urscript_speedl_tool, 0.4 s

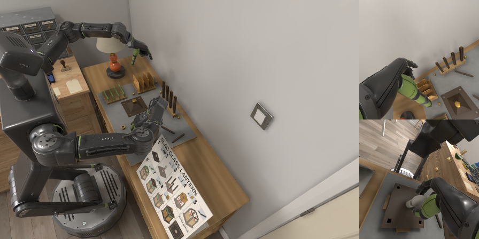R -131 1025 704, 1 100 -3, -97 0 -22, 41, tips 15 19 124, 24 75 126, 6 75 125, -10 41 65, -22 39 59. L -154 800 1052, 2 100 -4, -87 0 -49, 72, tips 15 12 123, 15 -105 124, 6 -44 75, -10 -40 66, -22 -39 60. Base. Camera 1130, 6 78 62, 100 -8 0

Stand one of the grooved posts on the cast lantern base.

speedl(in_tool([0.001, -0.001, -0.033, 0.00, 0.00, 0.00]), a=5) # right
rq_move(145) # right
set_thumb([0.000, 0.000, 0.000]) # right
set_index([0.000, 0.000, 0.000]) # right
set_middle([0.000, 0.000, 0.000]) # right
set_ring([0.000, 0.000, 0.000]) # right
set_little([0.000, 0.000, 0.000]) # right
speedl(in_tool([0.017, -0.031, 0.000, 0.00, 0.00, 0.00]), a=5) # left
rq_move(108) # left
set_thumb([0.000, -0.027, 0.005]) # left
set_index([0.000, 0.042, 0.004]) # left
set_middle([0.000, 0.000, 0.000]) # left
set_ring([0.000, 0.000, 0.000]) # left
set_little([0.000, 0.000, 0.000]) # left
set_base([0.000, 0.000, 0.000])
